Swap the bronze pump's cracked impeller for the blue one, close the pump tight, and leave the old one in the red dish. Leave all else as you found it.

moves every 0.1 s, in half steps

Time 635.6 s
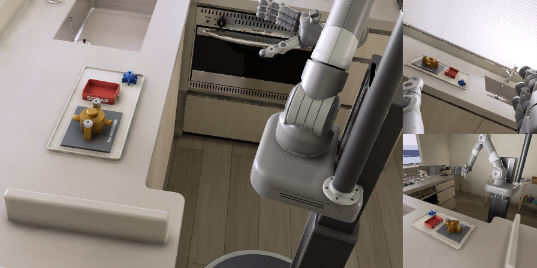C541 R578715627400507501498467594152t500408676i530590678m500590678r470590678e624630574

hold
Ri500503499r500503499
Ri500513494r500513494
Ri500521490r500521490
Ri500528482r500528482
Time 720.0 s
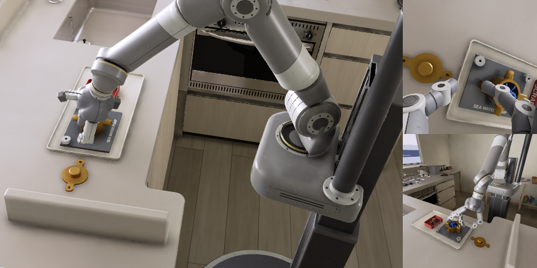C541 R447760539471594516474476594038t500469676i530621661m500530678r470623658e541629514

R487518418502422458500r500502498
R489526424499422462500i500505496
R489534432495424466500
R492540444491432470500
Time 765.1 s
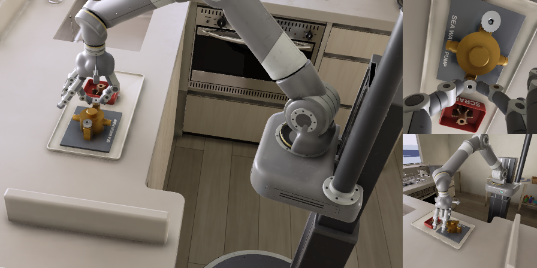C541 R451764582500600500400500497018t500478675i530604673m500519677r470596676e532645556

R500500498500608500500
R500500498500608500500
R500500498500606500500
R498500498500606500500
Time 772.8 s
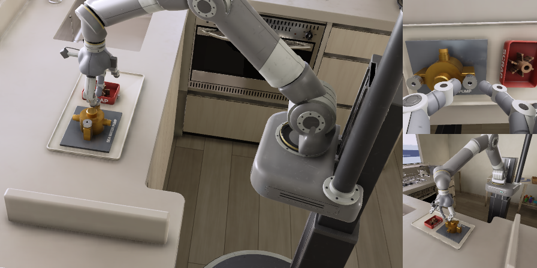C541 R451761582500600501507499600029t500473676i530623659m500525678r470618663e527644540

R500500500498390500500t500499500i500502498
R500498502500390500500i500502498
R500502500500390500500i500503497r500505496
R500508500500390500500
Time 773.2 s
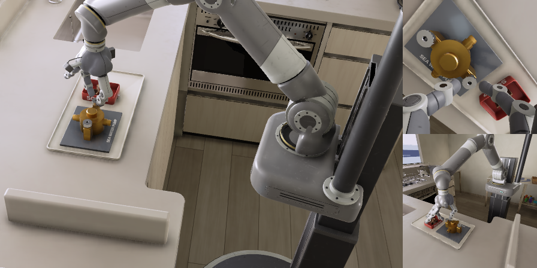C541 R451761582500600500429500570030t500472676i530622659m500526678r470621661e530644547

R500512500500390500500
R502512500500390500500i500504496
R502510500500392500500
R500506500500394500500
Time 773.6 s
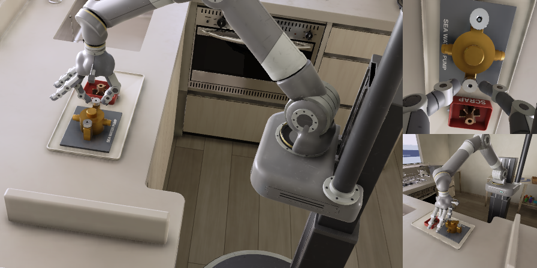C541 R451763582500600500400500493030t500472676i530622660m500526678r470625657e532644554

R500502500500394500500
R500500500500396500500t500501500i500503497
R500500500500420500500t500505500m500495500
R500500500500458500500
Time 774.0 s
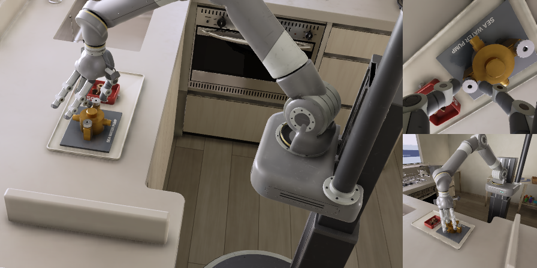C541 R451764582500600500428500431030t500472676i530622660m500526678r470625657e534645560

R500498500500486500500t500505500
R500498500500496500500t500505500m500499500
Rt500507498i500502498m500489496r500498502
R500500500t500519492i500499500m500470486r500495504
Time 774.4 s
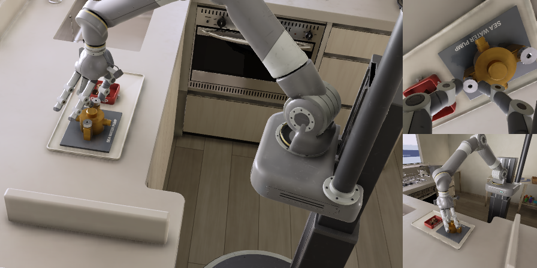C541 R451763582500600500437500422022t500477676i530621660m500522678r470625657e534646560

Rt500529485i500496503m500455474r500493506
R500500500500530500500i500494505r500493506
R500498500500574500500t500529486i500494504r500492506
R500498498500600500500t500529486i500496503m500455475r500492506
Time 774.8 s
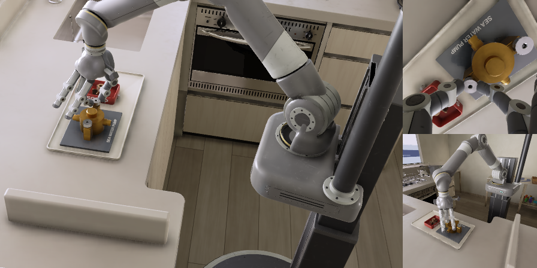C541 R451764582500600500419500442018t500479675i530613667m500520677r470617663e533645558

R500498498500606500500t500530485i500496502m500454473r500492506
R500498500500606500500i500495503r500492505
R500498500500606500500i500496502m500454474r500492505
R498498500500606500500i500494504m500455474e491500476
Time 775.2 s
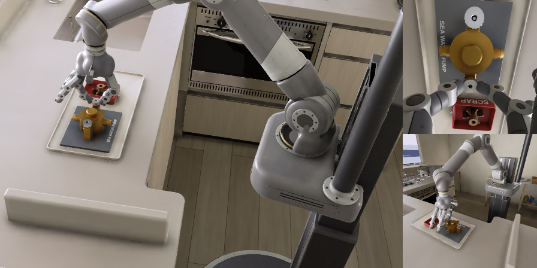C541 R451764582500600500402500520018t500479675i530607670m500520677r470607671e531644552

R498498500500606500500t500529485i500494503r500494503
R500498500500608500500
R498498500500608500500t500529486m500455475r500495503
R498498500500608500500i500496502r500495502
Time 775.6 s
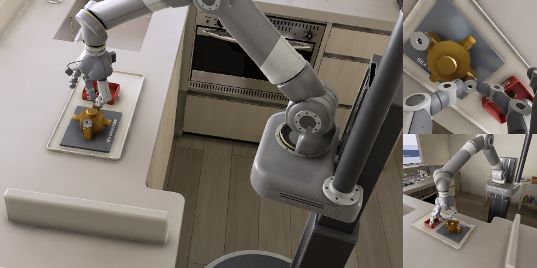C541 R451764582500600500449500586018t500479675i530601674m500520677r470601674e528645546

R500498500500608500500i500495502
R500498500500610500500
R500500502500612500500i500496501m500456475r500497501
R500500502500612500500
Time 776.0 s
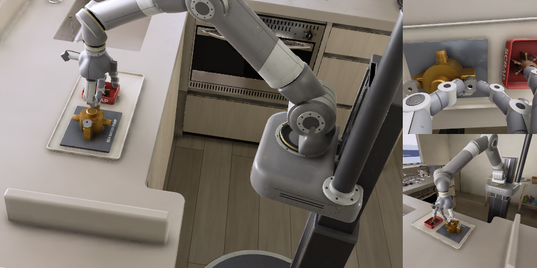C541 R451764582500600500531500595018t500479675i530596676m500520677r470596675e525646538

R500498502500612500500t500528487m500457476
R500500502500612500500
R500500502500612500500
R500498500500610500500t500520492m500469486
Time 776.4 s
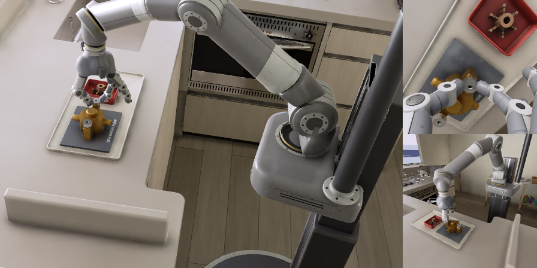C541 R450764582500600500593500537018t500479675i530595676m500520677r470595676e521649530

R500500502500606500500t500506498m500490497
R502500502500596500500t500499500m500501500
R502500500500560500500t500498500m500502500
R502500500500512500500t500497500m500503500
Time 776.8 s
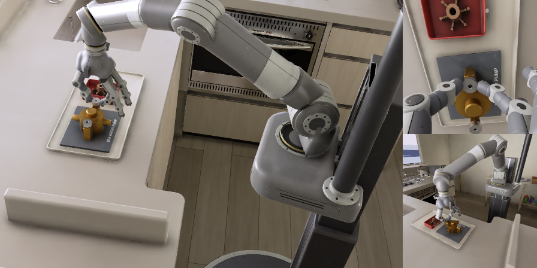C541 R450764582500600500596500471022t500476676i530595676m500522678r470595676e518652524

R502494500500452500500
R500488500500408500500t500498500i500502499r500502499
R500486500500392500500t500499499
R500486500500388500500t500498500i500513494m500501500r500513493
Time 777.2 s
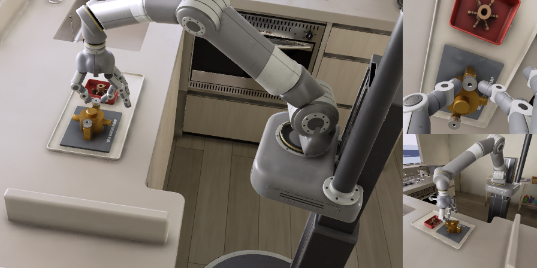C541 R451762582500600500596500528027t500474675i530596675m500524678r470596676e521648529

R500492500500388500500i500516491r500517491
R500496500500390500500i500520488m500502500r500517490
R500500500500390500500i500518488r500515490
R500498500500390500500t500499500i500514490r500513490
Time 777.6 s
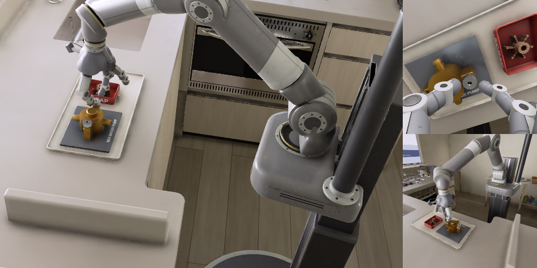C541 R451761582500600500541500591029t500473675i530616664m500526678r470614665e525645536

R500498500500390500500r500510492
R500500500498390500500i500503497r500506495
R500500500498390500500
R500500500500390500500i500501499
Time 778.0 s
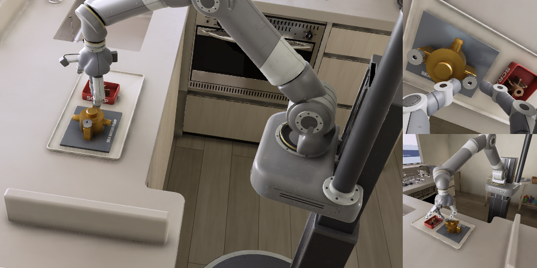C541 R450761582500600500458500591030t500472675i530623658m500526678r470624658e528644544

R502504500500390500500r500501499
R500508500500390500500
R500512500500390500500
R500514500500390500500
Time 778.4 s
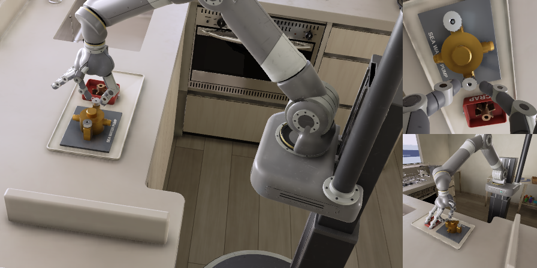C541 R450762582500600500404500528031t500472675i530625657m500526678r470625657e531644551

R500510500500392500500
R500504500500396500500
R500500500500396500500
R502500500500400500500t500502500m500497500
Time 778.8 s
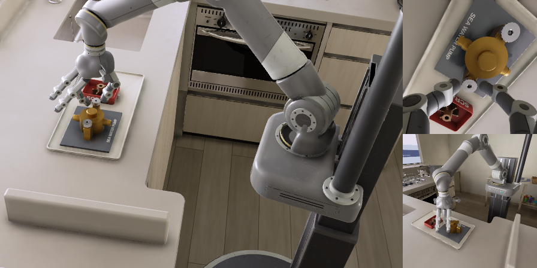C541 R451764582500600500415500448031t500472675i530625657m500526678r470625657e533645557

R500500500500430500500t500504500m500495500e511504526
R500500500500468500500
R500500502500490500500t500504500m500495500
Rt500501500m500495500
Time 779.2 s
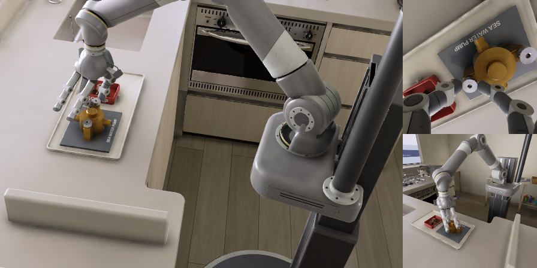C541 R451764582500600500437500422024t500475676i530625657m500522678r470625657e534646561

Rt500510497i500497502m500484494r500497503
Rt500522491i500494505m500467483r500493506
R500500500500506500500t500531485i500493506m500454472r500493506
R500498500500542500500i500492506m500456474r500492506
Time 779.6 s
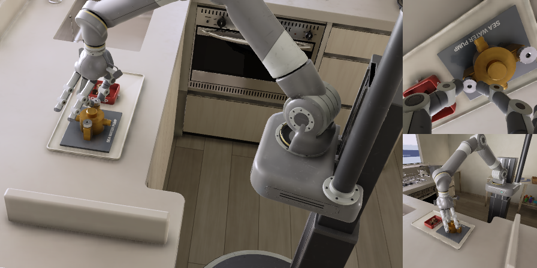C541 R451764582500600500436500423019t500478675i530620661m500519677r470620661e534646561

R500498500500584500500t500531485i500492506m500454473r500492506
R500498500500602500500i500492506r500492506
R500498500500606500500i500492505r500492505
R500498500500608500500i500492505r500492505
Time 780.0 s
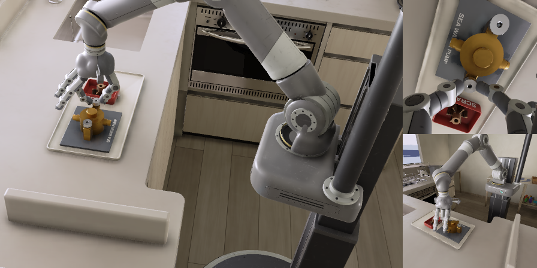C541 R451764582500600500401500485018t500478675i530611668m500519677r470611668e532645555

R500498500500606500500i500492505r500492505
R500498500500606500500i500492505r500492505
R500498500500606500500i500492505r500492505
R500498500500606500500
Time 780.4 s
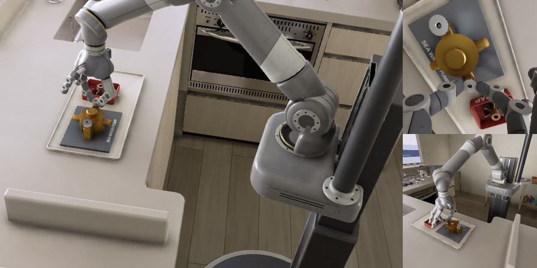C541 R451764582500600500422500563018t500478675i530601674m500519677r470601674e529645549

R500498500500608500500
R500500500500608500500
R500500500502610500500
R500498500502610500500
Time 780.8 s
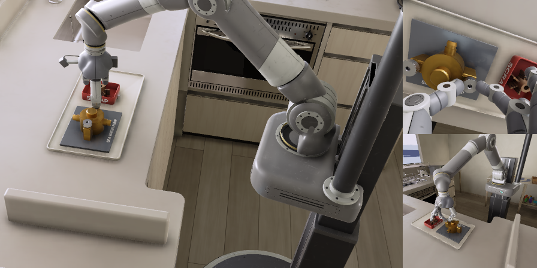C541 R451764582500600500495500600018t500478675i530598675m500519677r470598675e526646541

R500500500500610500500
R500500500500612500500
R500500500500612500500
R500500500500612500500
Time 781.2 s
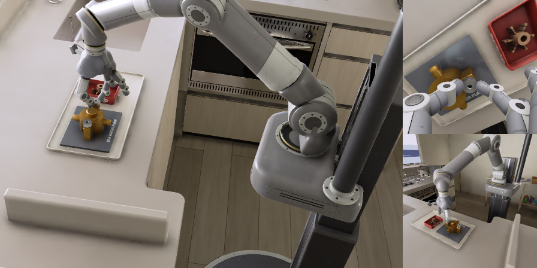C541 R451764582500600500573500569018t500478675i530598675m500519677r470598675e523647534

R500500500500612500500
R500500500500610500500t500517493m500473488
R500500500500606498500t500502499m500497499
R500500500500586498500t500499500m500501500
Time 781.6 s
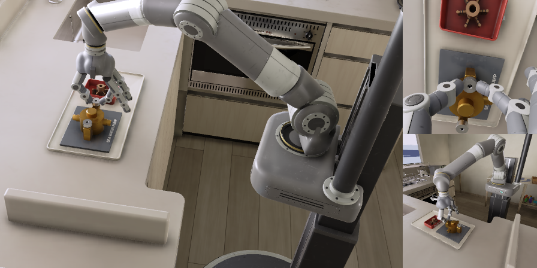C541 R451764582500600499600500490019t500478675i530598675m500520677r470598675e519651526

R500500500502546500500t500497500m500502500
R502498500502494500500t500497500m500502500
R502492500500438500500
R500488502500400500500
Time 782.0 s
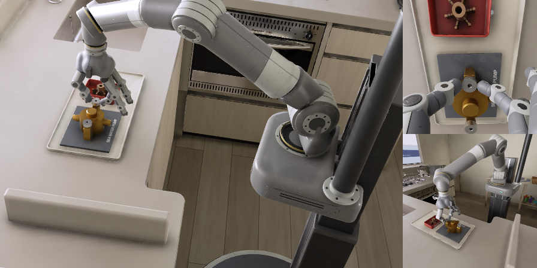C541 R451763582500600500600500492025t500474675i530598675m500523678r470598675e519651525

R500486502500388500500
R500488500500388500500i500511494m500502500r500511494
R500492498500390500500t500499501i500518488r500518488
R500496500500390500500t500498501i500519487m500502500r500518488
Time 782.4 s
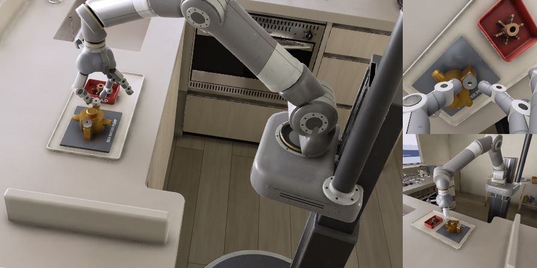C541 R451761582500600500571500570027t500474675i530606671m500525678r470607671e524646533

R500500500500390500500i500515488r500515489
R500500500500390500500i500511491r500511491
R500500500498390500500i500507494r500507494
R500500500498390500500r500503497
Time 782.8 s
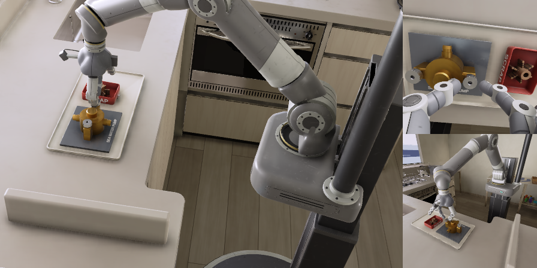C541 R451761582500600500493500600030t500473676i530622659m500526678r470621661e527644540

R500500502500390500500i500502498r500505496
R502500500500390500500
R502504500500390500500i500501499
R500510500500390500500r500501499
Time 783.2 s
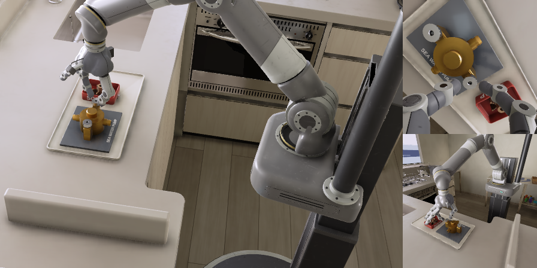C541 R451761582500600500420500560030t500473676i530624657m500526678r470625657e530644548

R500514500500390500500
R500512500500392500500
R500506500500394500500
R500502500500394500500
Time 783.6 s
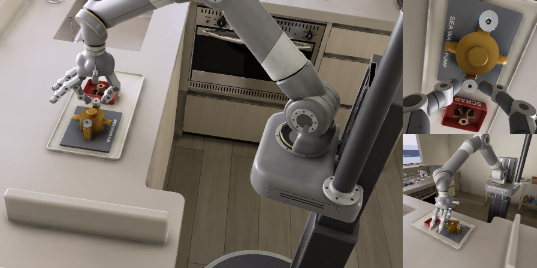C541 R451763582500600500402500480030t500473676i530624657m500526678r470625657e532645555

R500502502500396500500
R500500502500406500500t500505500m500496500
R500500500500442500500
R500500498500476500500m500496500e504502512
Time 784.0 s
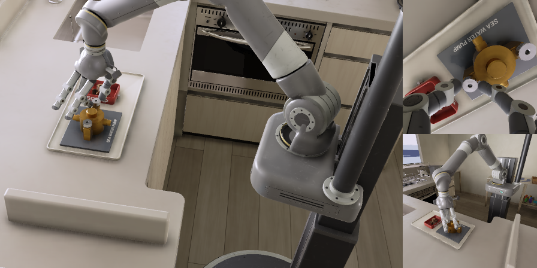C541 R451764582500600500435500424025t500475676i530624657m500523678r470625657e534646560

Rt500505500m500496500
R500500500t500502499m500497499
Rt500515494i500498502m500478491r500496503
Rt500526488i500496504m500462480r500493506
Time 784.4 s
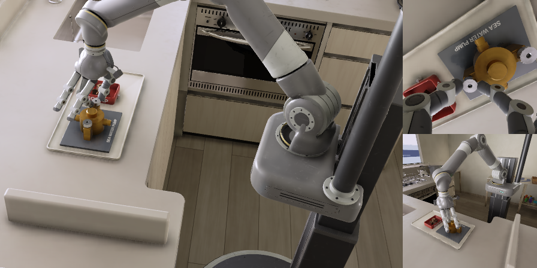C541 R451764582500600500437500422021t500477676i530624657m500521678r470624658e534646561

R500500500500514500500t500531484i500493506m500455473r500493506
R500498500500556500500t500531484i500492506m500455473r500492506
R500498500500592500500i500492506m500454473r500492506
R500498498500606500500i500492506r500492506
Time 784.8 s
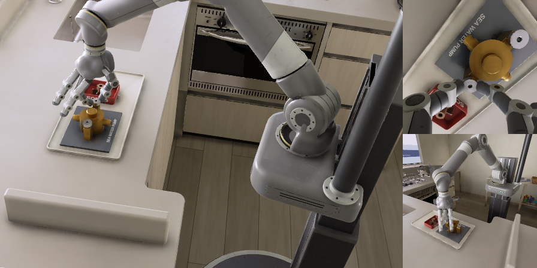C541 R451764582500600500412500453018t500479675i530616663m500520677r470615665e533645558

R500498498500608500500t500530485i500492505r500492505
R500498500500608500500i500492505r500492505
R500498500500606500500i500492505r500492505
R500498500500606500500i500492505r500492505
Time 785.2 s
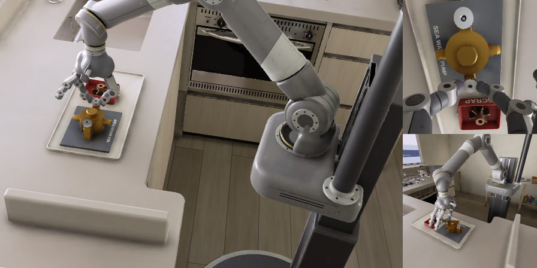C541 R451764582500600500406500533018t500479675i530607670m500520677r470606671e530645551

R500498500500608500500i500492504r500493504
R500498500500608500500i500492504r500496502
R500498500502608500500i500492504r500498501
R500498500502606500500i500495503r500498501
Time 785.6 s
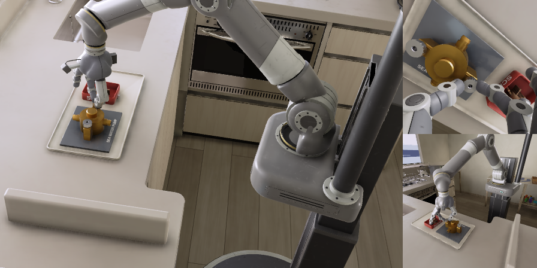C541 R451764582500600500462500592018t500479675i530598674m500520677r470599675e527645544

R500498500500606500500
R500498500500610500500
R500498500500612500500
R500498500502600500500
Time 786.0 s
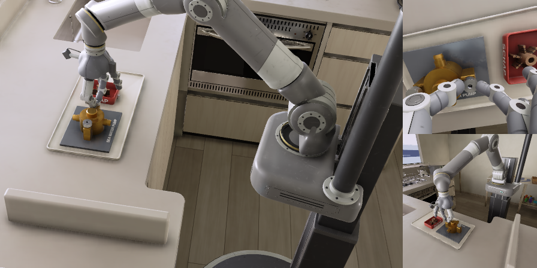C541 R451764582500600499544500590018t500479675i530595676m500520677r470598675e524647537

R500498500502582500500
R500500500500570500500
R500500500500566500500
R502500500500568500500
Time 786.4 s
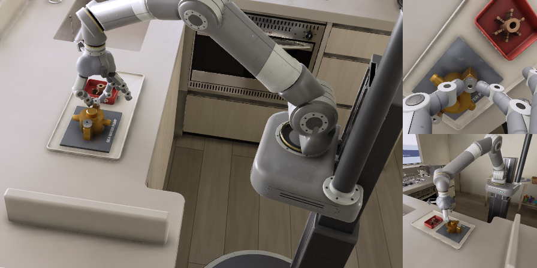C541 R450764582500600500586500551017t500479674i530595676m500520677r470598675e522648531

R502500500500568500500t500528487m500456475r500499500
R502500500500550498500t500514495m500477491
R502500500500522498500t500499500m500500501r500501500
Rt500497501m500503501r500501500
